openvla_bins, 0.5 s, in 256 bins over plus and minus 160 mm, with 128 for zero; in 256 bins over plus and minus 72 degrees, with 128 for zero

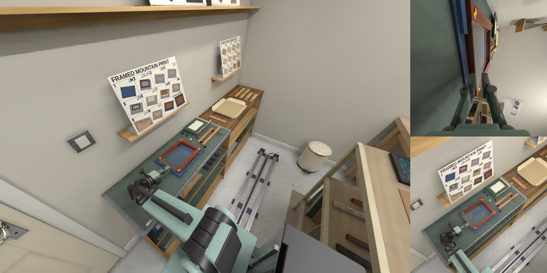R -246 213 942, 53 -32 79, 16 -87 -46, 13. Base. Head -56 42. Camera 841, 0 -74 -67

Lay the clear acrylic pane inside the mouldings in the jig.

129 114 139 123 126 131 35 128 128 128 128 128
